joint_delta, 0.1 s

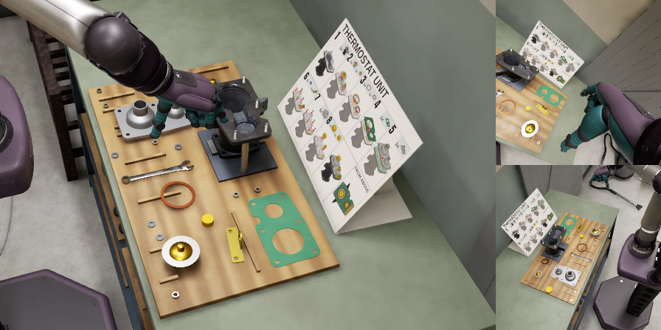R joints 40 2 -8 102 34 54 -62, 414 -243 1252, 0 0 -100, 100 0 0, 72, tips 15 -12 123, 15 105 124, 6 44 76, -10 39 70, -22 39 62. Torso joints 782. Base. Camera 175 -1045 2104, 26 61 -75, 94 -35 5

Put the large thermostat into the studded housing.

R500500500500500500500499t500500500i500500500m500499498r500501495l501501498 B500500500
